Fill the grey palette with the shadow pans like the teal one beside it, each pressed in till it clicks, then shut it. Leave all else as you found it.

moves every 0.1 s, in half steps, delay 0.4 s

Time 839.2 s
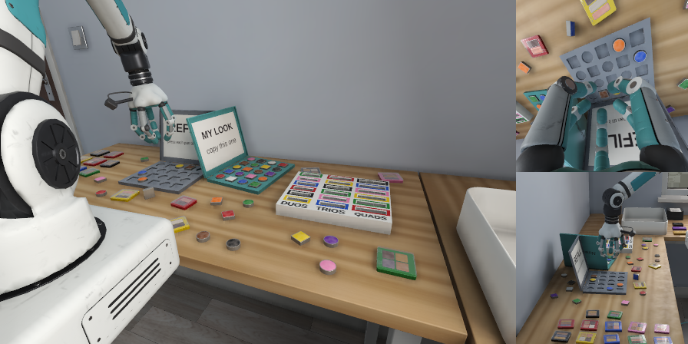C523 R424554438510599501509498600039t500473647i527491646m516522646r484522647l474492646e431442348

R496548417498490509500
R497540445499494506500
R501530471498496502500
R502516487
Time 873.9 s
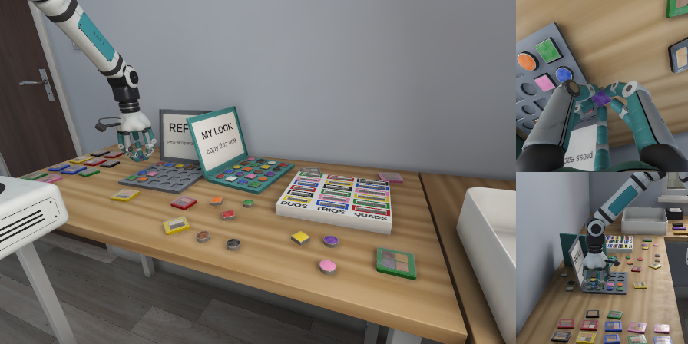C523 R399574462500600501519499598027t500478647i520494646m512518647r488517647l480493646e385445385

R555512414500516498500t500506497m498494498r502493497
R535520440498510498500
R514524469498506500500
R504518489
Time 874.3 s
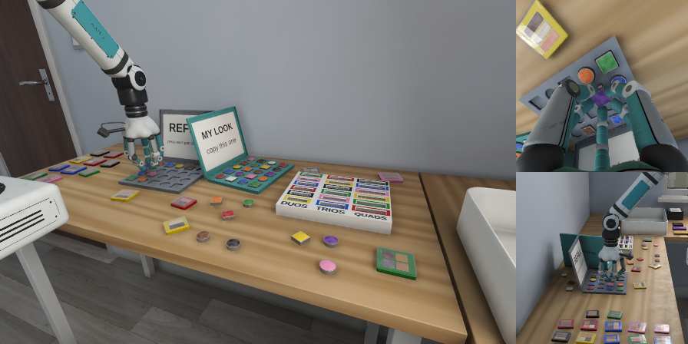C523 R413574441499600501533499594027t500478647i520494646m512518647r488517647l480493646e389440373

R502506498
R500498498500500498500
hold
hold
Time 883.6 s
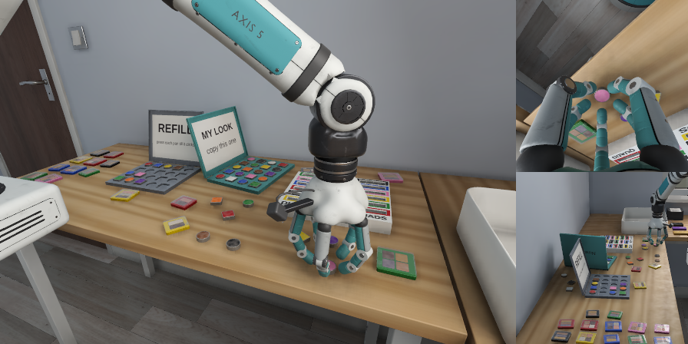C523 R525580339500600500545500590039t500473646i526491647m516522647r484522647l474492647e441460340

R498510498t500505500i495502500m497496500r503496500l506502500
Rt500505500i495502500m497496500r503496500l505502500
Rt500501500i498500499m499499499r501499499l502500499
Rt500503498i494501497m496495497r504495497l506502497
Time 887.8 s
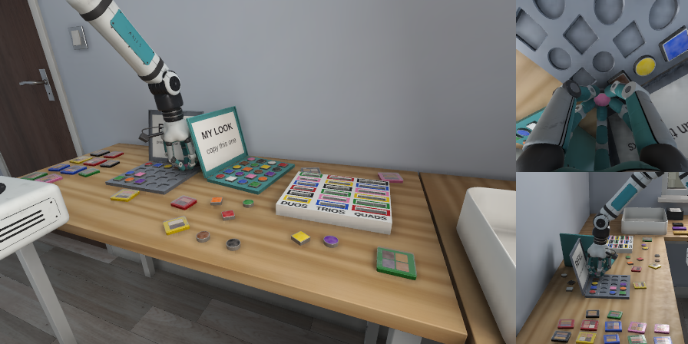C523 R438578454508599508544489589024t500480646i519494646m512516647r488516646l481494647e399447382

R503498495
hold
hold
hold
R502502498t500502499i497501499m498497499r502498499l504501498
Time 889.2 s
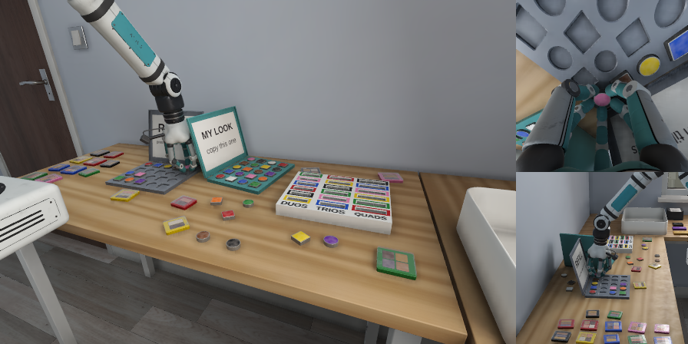C523 R439579453508599508544489589027t500478646i521493646m513518646r487517647l480494647e399447382

R457480437498498500500
R462490408496498503500
R489496390497498505500
R524498391497496505500
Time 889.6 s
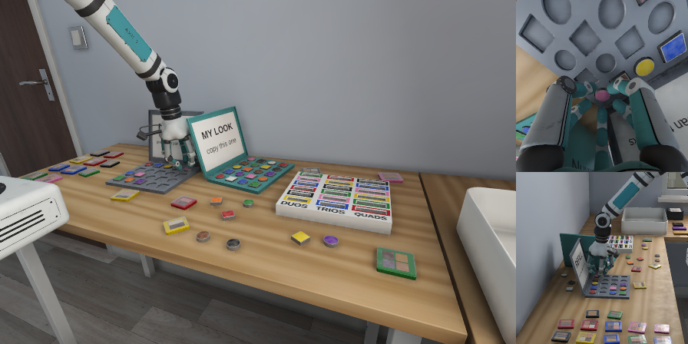C523 R435575450508599508544489589038t500473646i526492646m516522646r484522647l474492647e396444378

R559500405494496503500
R585500422494498503500
R601500435494498503500
R609498442496498503500
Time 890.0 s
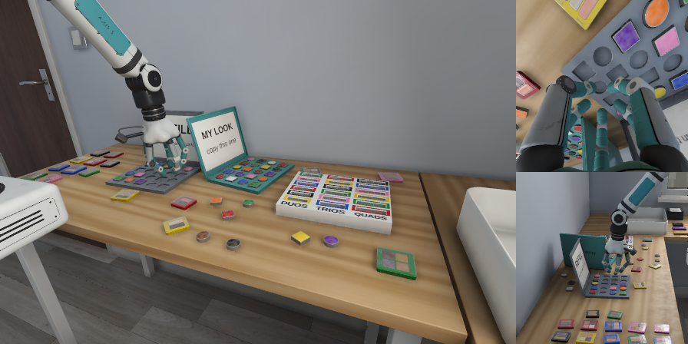C523 R432573429506600506542492590039t500472646i526492646m516522646r484522647l474491647e392438365

R612498446496498503500
R612498446496498501500
R610500446496498501500
R608500448496498501500
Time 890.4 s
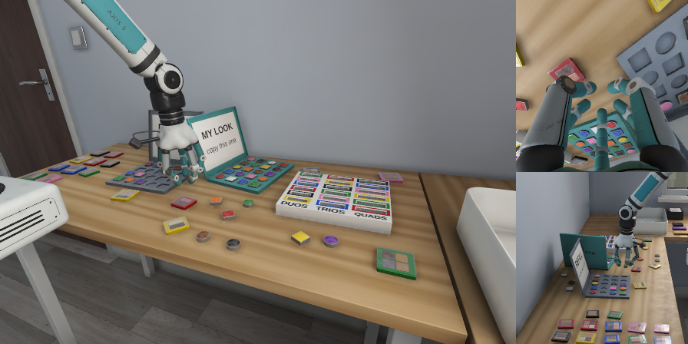C523 R452574415503600504540496591039t500472646i526492646m516522646r484522647l474491647e399439362

R603508451496498501500
R589516454496498501500
R561524468498498500500
R533526483
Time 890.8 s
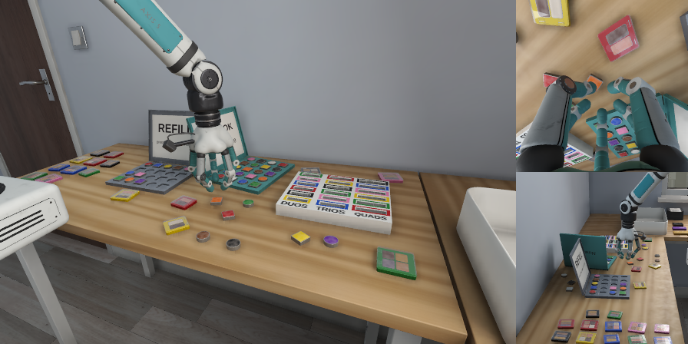C523 R475574403501600502539498592039t500472646i526492646m516522646r484522647l474491647e411443362

R513518493
hold
hold
hold
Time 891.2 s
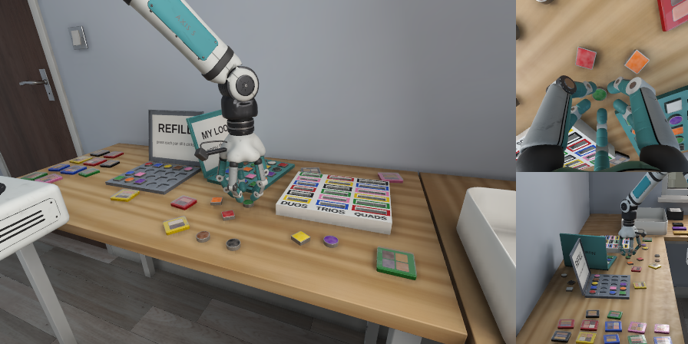C523 R489579396499600500538500593039t500472646i526492646m516522646r484522647l474491647e421448362

hold
hold
R496496501
hold
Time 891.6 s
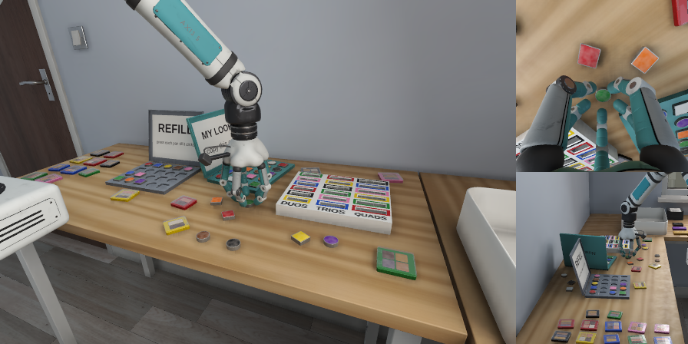C523 R490579396500600500538500593039t500472646i526492646m516522646r484522647l474491647e422449362

hold
hold
R500508500t500502501i497501500m498497500r502497500l504501500
R498516502t500504501i496501500m497496500r503495500l505502500
R498520502t500505500i495501500r503495500l505502500
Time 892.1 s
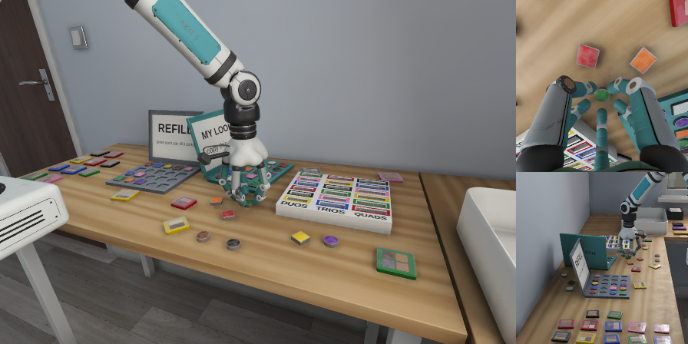C523 R490579396500600500538500592039t500472646i526492646m516522646r484522647l474491647e422448362

R500518500t500506500i495501500m497496500r504495500l506502500
R500512498t500506500i495502500m497496500r504495500l506502500
Rt500505500i495502500m497496500l505502500
Rt500501499i499501499m499499499r501498499l502501499
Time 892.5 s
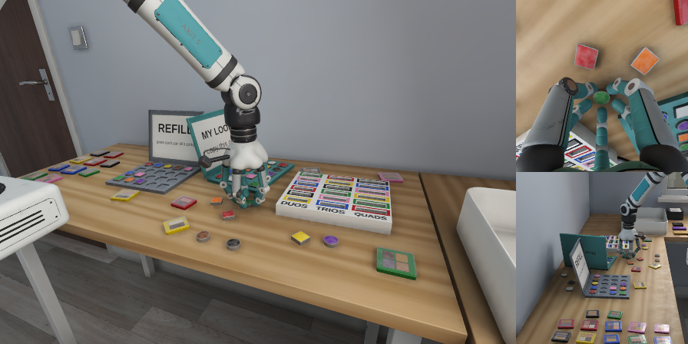C523 R490582397500600500538500592031t500476647i523492647m514519647r486519647l478493647e423450363

Rt500504497i494502496m496495496r504494496l506502496
Rt500505497i493502496m496494496l507502496
R496508499i494502497m496495497
R496502499
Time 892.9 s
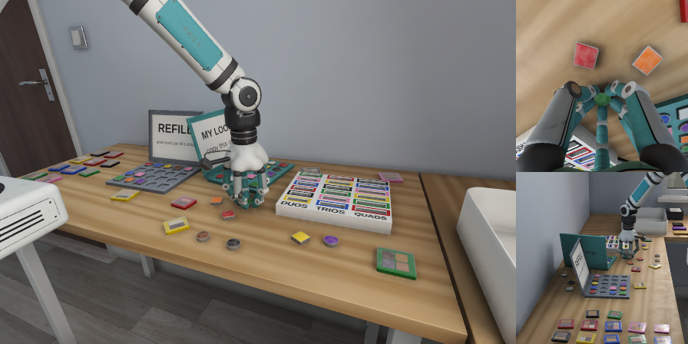C523 R490582397501600500538500592025t500480647i520493647m512517647r489516648l481494647e424450364

R494494499
R484474503
R469454510
R438454526
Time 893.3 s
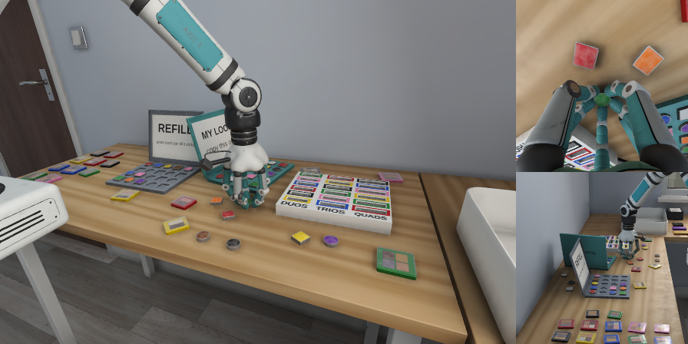C523 R490583397500600500538500593024t500480646i520494646m512517646r489516646l482494646e424450364

R406466543
R388482554
R384492555
R384498555
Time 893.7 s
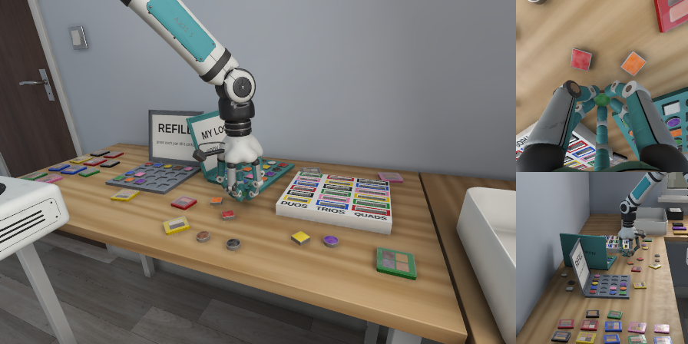C523 R483576400500600500538500593024t500480646i520494646m512517646r489516646l482494646e416445362

R385500557
R388500561
R393498566
R401498576
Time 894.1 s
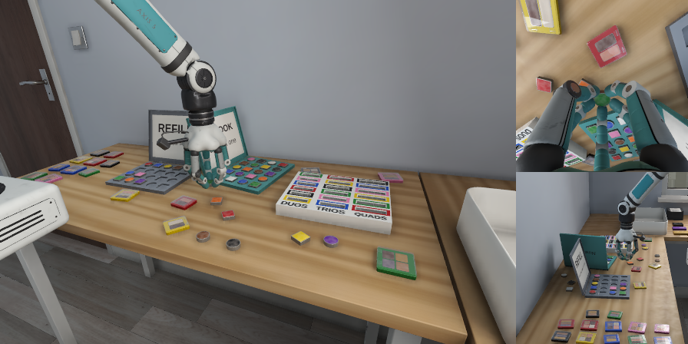C523 R459573412501600500538500592024t500480646i520494646m512517646r489516646l482494646e403440363

R413500588
R436508598
R456516600
R477524578
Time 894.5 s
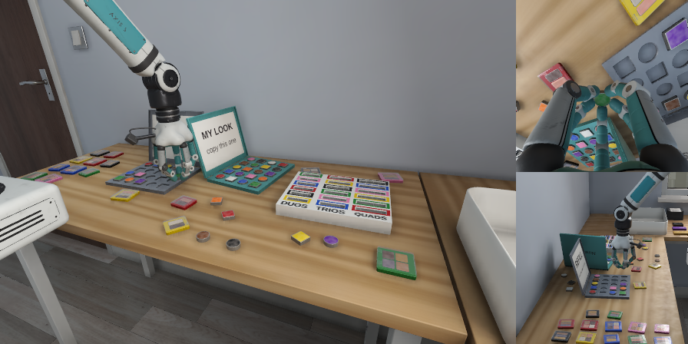C523 R436573426501600500538500592024t500480646i520494646m512517646r489516646l482494646e395439367

R489526547
R498516519
R501504504
Ri494501498m497495498l506503497
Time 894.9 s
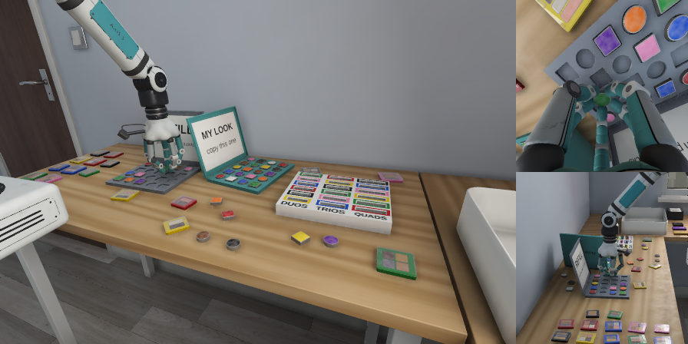C523 R425577446500600499538501592024t500480646i520494646m512517646r489516646l482494646e394444379

hold
hold
hold
hold
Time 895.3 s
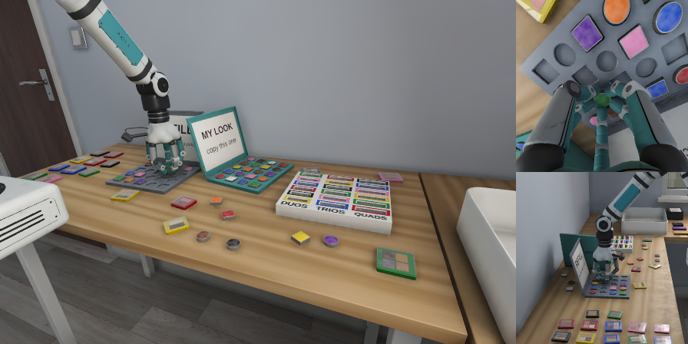C523 R425579448500600500538500592024t500480646i520494646m512517646r489516646l482494646e395445381

R502500498
hold
R502498498
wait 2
R504502497t500502499i497501499m498497499r502497499l503501499
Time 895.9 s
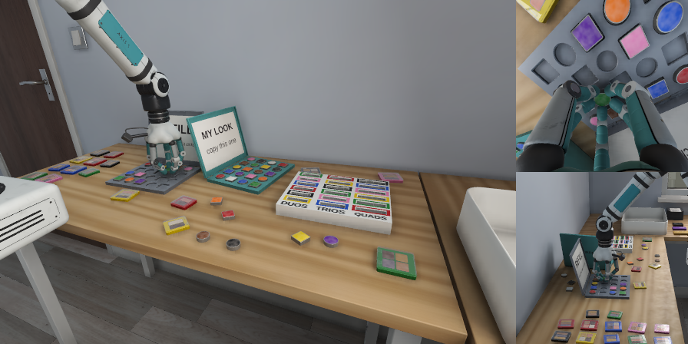C523 R425579448500600500538500593024t500480646i520493647m512516646r489516646l482494646e395445382

R506504497t500499500i499500500m500499500r500499500l501500500
Ri501500500m500501500r500501500l499500500
Rm500501500r500501500
R500496498t500499499i501500499m501501499r499501499l499500499
R500494498t500499500i501499500l499500500
R500488498t500495500i505498500m503504500r497504500l495498500
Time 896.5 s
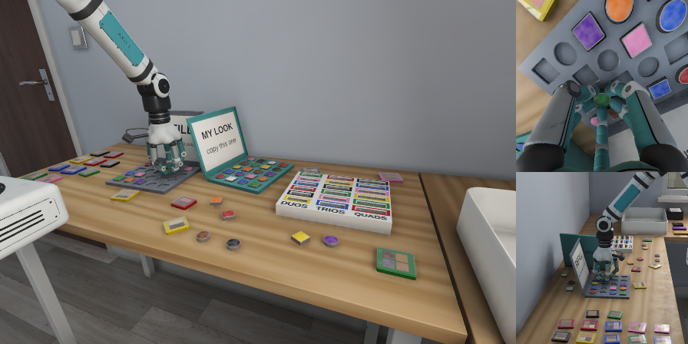C523 R425580448500600500538500593025t500479647i520493647m513517647r488516647l481494647e396445382

R501484494t500495500r496505500l494498500
R504480477500498500500t500496500i504499500
R509476453500496500500t500498500m501502500
R524480426500490500500
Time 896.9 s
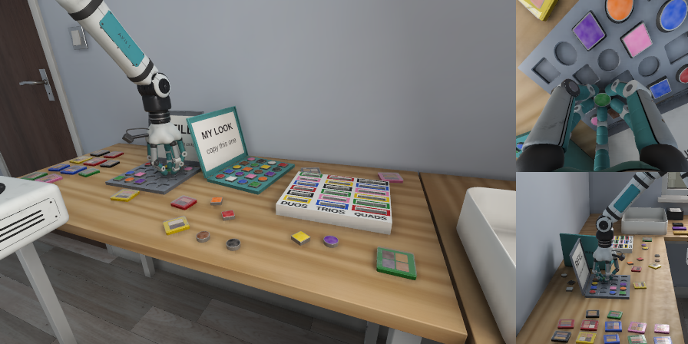C523 R425579448500600500538500593028t500478646i522493647m513518646r488518646l480493646e395445381

R539488407500486500500
R554494400500482500500
R565496404500480500500
R575498412498480500500
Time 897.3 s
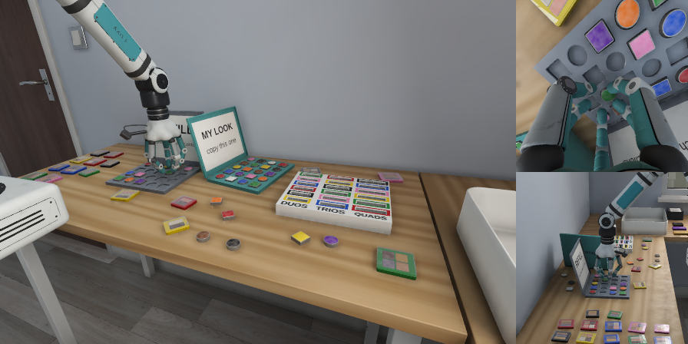C523 R427575442500600500536500593038t500473646i526491647m516522647r484522646l474492646e394441374

R585500422498482498500
R595500433500482498500
R599500442500482498500
R596508449498482498500
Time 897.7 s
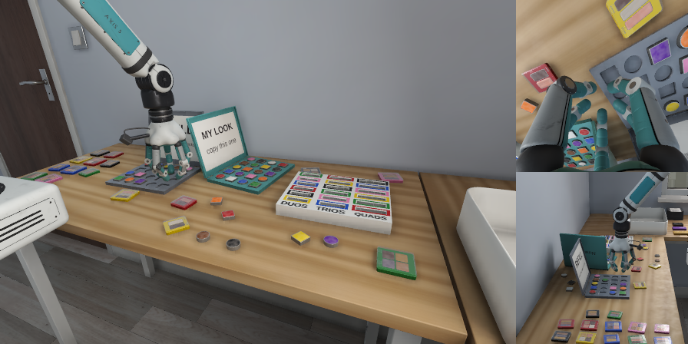C523 R439574421500600501523499597039t500473646i526491647m516522647r484522646l474491646e396438364

R585518457498486500500
R559524470500492500500
R533524483500496498500
R513514491
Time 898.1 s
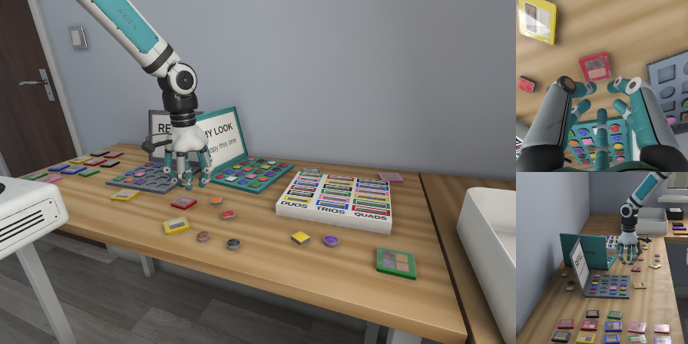C523 R459574407500600501510499600039t500473646i526491647m516522647r484522646l474491646e404440362

hold
hold
hold
hold
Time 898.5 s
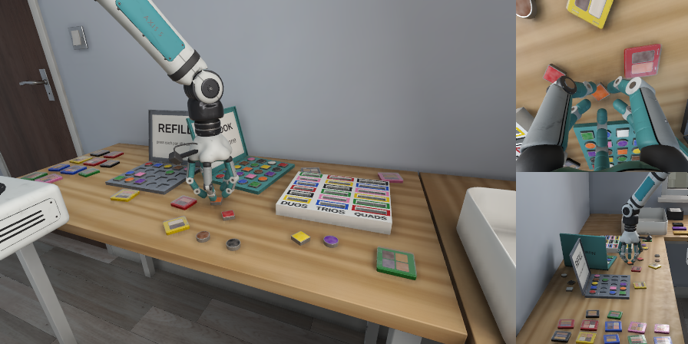C523 R470579402499600500504500600039t500473646i526491647m516522647r484522646l474491646e411443363

hold
R498498500
hold
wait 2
R498508498500498500500t500503500i496501500m498497500r502497500l503501500
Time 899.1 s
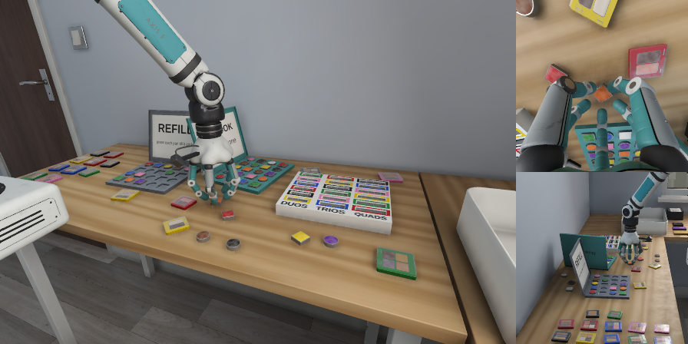C523 R470579402500600500504500600039t500473646i526491647m516522647r484522646l474491646e411443363

R496516501500496500500t500504500i495502500m497496500r502496500l504502500
R496520501t500504500i495502500m497496500r503496500l504502500
R498518498t500504500i495502500m497496500r503496500l505502500
R498512498t500504500i495502500m497496500r503496500l505501500
Rt500499500i495502500m500499500r500501500l500499500
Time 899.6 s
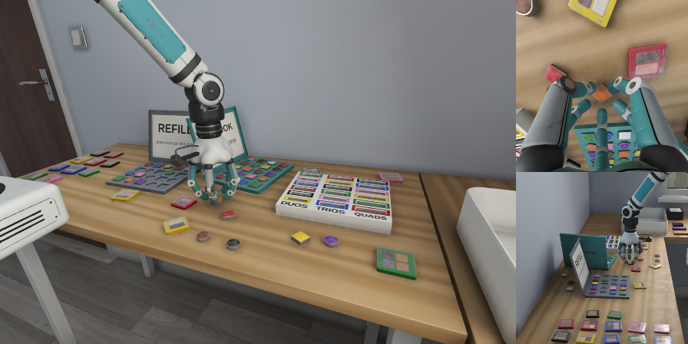C523 R469580402500600500503500600036t500474646i525492647m515521647r485521646l475492647e412444364

Rt500502499i497501499m498497499r502498499l503501499
R500510498t500505497i494502496m496494496r504494496l508502496
Ri495502497m497494497l508502497
R500508498t500505498
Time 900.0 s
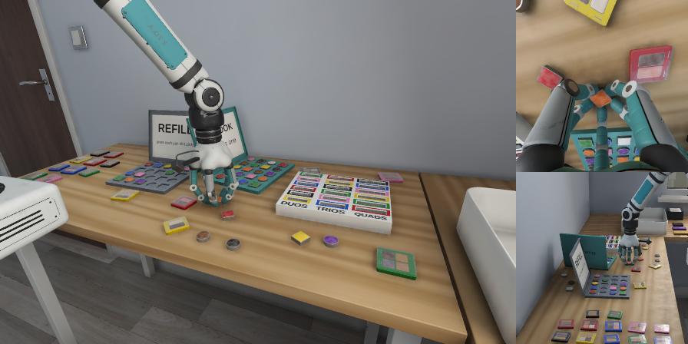C523 R469582402500600500502500600029t500477647i520493647m513518647r487518647l478493647e413444364

R498502498r502495498
R498494498
R490478502
R480460510500502500500
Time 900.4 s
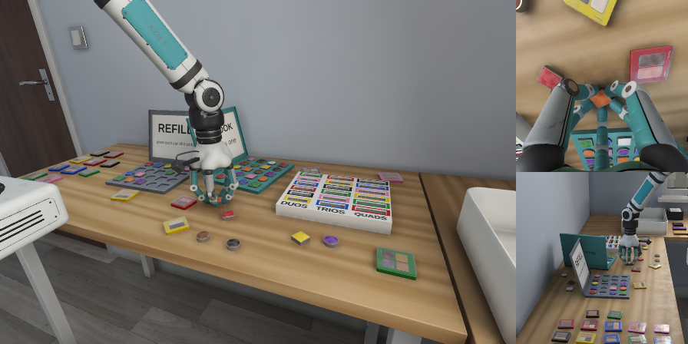C523 R469583402500600500502500600027t500477646i519494646m512517646r488518646l479494646e413444364

R450456526500508500500
R425464543500512500500
R411478556500514500500
R408492561500516500500
